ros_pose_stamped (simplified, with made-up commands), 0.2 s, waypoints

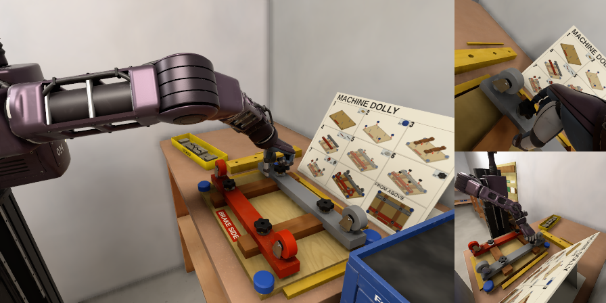R 635 -71 75, 0 0 -100, 99 16 0, 39, tips 13 4 104, 13 76 105, 5 37 62, -8 34 54, -18 33 47. Base. Camera 288 -640 435, 30 86 -41, 93 -36 -7
pose: {position: {x: 0.6346, y: -0.0709, z: 0.0751}, orientation: {x: -0.649, y: -0.761, z: 0.000, w: 0.001}}
gripper: {position: 0.0394}
thumb: {thumb_x: 0.0127, thumb_y: 0.0042, thumb_z: 0.1043}
index: {index_x: 0.0127, index_y: 0.0758, index_z: 0.1051}
middle: {middle_x: 0.0053, middle_y: 0.0366, middle_z: 0.0618}
ring: {ring_x: -0.0083, ring_y: 0.0335, ring_z: 0.0543}
little: {little_x: -0.0184, little_y: 0.0333, little_z: 0.0474}
base: {forward: 0.0000, left: 0.0000, turn_left: 0.000}

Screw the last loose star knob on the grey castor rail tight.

pose: {position: {x: 0.6009, y: -0.0864, z: 0.0743}, orientation: {x: -0.650, y: -0.760, z: -0.001, w: 0.002}}
gripper: {position: 0.0392}
thumb: {thumb_x: 0.0120, thumb_y: 0.0037, thumb_z: 0.1042}
index: {index_x: 0.0127, index_y: 0.0752, index_z: 0.1053}
middle: {middle_x: 0.0055, middle_y: 0.0366, middle_z: 0.0622}
ring: {ring_x: -0.0083, ring_y: 0.0335, ring_z: 0.0553}
little: {little_x: -0.0183, little_y: 0.0333, little_z: 0.0477}
base: {forward: -0.0001, left: 0.0000, turn_left: 0.000}
